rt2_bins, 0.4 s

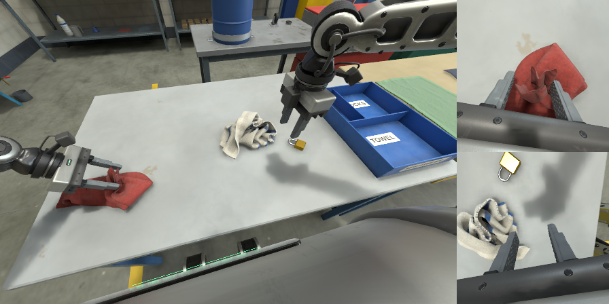R 358 -250 163, 0 0 -100, -100 -6 0, 46. L 395 259 43, 2 -62 -79, -100 -3 0, 55. Base. Head -14 54. Camera 111 -18 452, 57 -14 -81, -24 -97 0

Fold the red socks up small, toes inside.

0 128 128 128 128 128 128 149 128 132 131 128 128 128 126 128 128 128 128 128
